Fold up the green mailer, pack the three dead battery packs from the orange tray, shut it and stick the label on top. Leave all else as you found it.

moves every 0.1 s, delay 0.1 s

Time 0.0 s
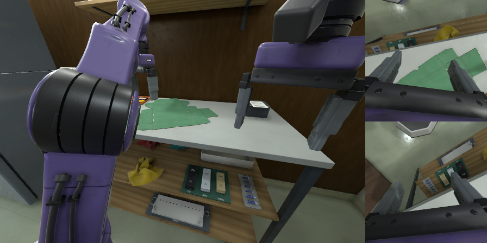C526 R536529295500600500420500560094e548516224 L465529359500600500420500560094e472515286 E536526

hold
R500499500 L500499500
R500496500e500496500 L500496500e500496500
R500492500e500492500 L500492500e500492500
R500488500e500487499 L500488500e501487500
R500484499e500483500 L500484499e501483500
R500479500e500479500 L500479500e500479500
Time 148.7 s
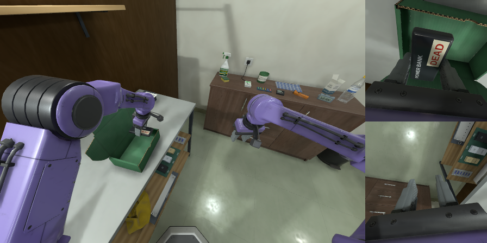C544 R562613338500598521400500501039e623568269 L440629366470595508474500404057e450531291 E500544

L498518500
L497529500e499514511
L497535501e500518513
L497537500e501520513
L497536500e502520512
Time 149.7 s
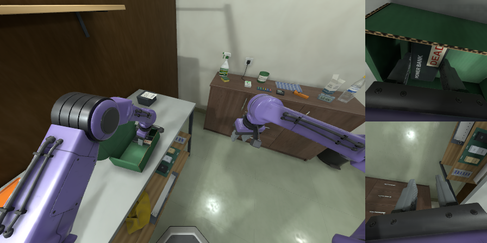C544 R562613338500598521400500501039e623568269 L439652366470595508474500403057e450543299 E500544

Le501503501
hold
L500498499
L500490499
L501479498
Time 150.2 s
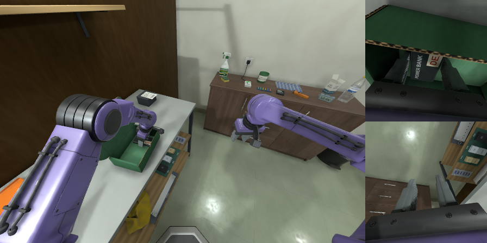C544 R562613338500598521400500501039e623568269 L439653366470595508474500403063e451545300 E500544

L502466497
L504454495
L506445493500499500500e497467478
L506439491500498500500e497466475
L502437488500494500500e496467473
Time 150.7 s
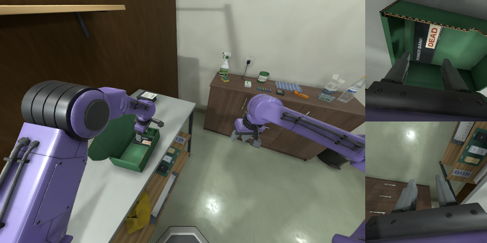C544 R562613338500598521400500501039e623568269 L440635364470595509474501403063e450534293 E500544

L496438483500489500500e497469471
L491439479499486500500e496471470
L488439477499484500500e496474470
L486440476499483500500e496476470
L484441474499481500500e496479470
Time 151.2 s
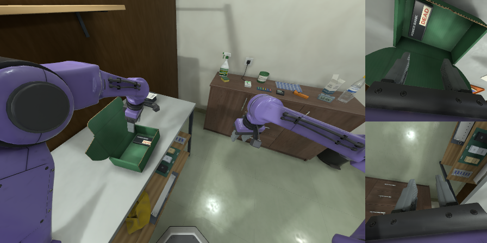C544 R562613338500598521400500501039e623567269 L438607356469595504492501400063e449520280 E500544

L481443472499480500500e496481471
L477446471499479500500e495484472
L471453469499478500500e494486475
L466460469499477500500e493489478
L460471469499477500500e492491481
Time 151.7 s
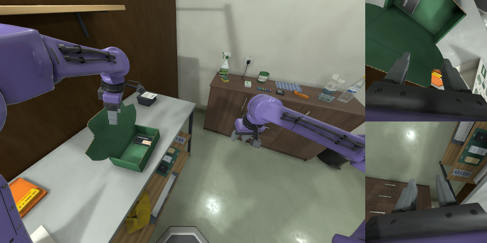C544 R562613338500598521400500501039e623568269 L426582342470595493526501404063e446510264 E500544

L456480469499477500500e490493485
L451492469499477501500e488495489
L447502470499477501504e485496493
L445512472499478500500e490499501
L444519474499480500500e493502507
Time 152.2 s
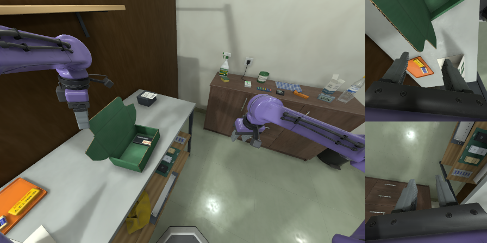C544 R562613338500598521400500501039e623568269 L407578330474595483555501417067e442508259 E500544

L445525475499481500500e497505513
L446529477500483501500e495507517
L448531477500484501500
L448533478500485501500
L449535478500486501500
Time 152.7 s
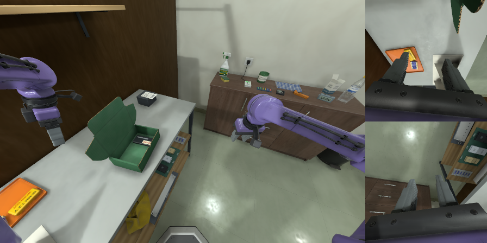C544 R562613338500598521400500501039e623568269 L383589319480595476576500436067e438510265 E500544

L449537478500487501500
L451539479500488501500
L452539479500488501500
L453540479500488501500e463517514
L453540477500488501500
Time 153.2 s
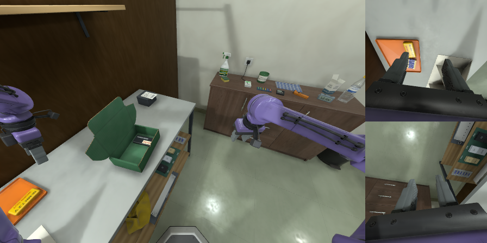C544 R562613338500598521400500501039e623568269 L361606310485595472588500453067e424515273 E500544

L453541477500488501500
L454541476500489501500
L456540478501490501500
L460537479501491501500
L467530482501492501500
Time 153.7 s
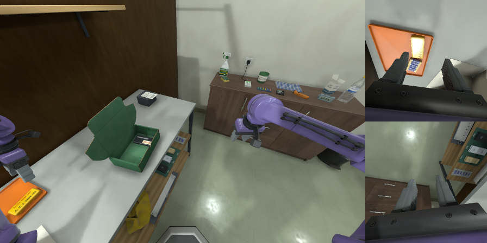C544 R562613338500598521400500501039e623568269 L340624300491595470595500469067e407525278 E500544

L476522487500494501500
L486513492
hold
hold
hold
